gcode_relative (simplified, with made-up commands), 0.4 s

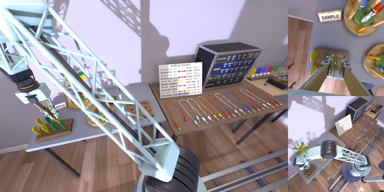R 854 132 113, -2 -3 -100, -54 -84 3, 16. Base. Camera 34 144 721, 48 -60 -64, -78 -62 0

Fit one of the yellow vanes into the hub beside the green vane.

G91 G1 X0.3 Y-0.4 Z-5.9 A-0.2 B0.3 C0.2 S0.0
